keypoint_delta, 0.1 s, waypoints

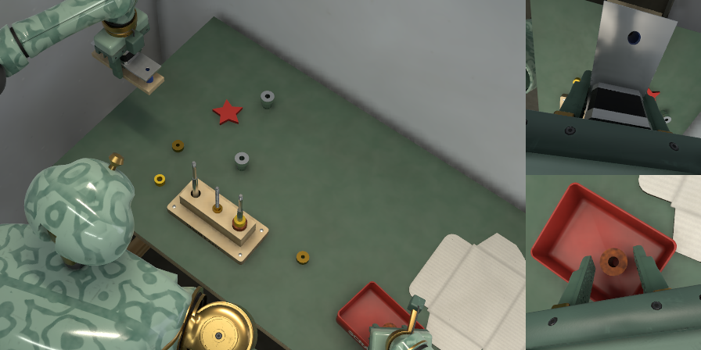R 319 1531 536, 1 84 54, 100 1 -3, 48. L -226 1343 1041, 0 100 0, 60 0 80, 48. Base. Camera 1578, 4 86 50, 100 -4 0

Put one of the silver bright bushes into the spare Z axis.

R495474508502501502502501500 L500498500495501492507501508 B500500500
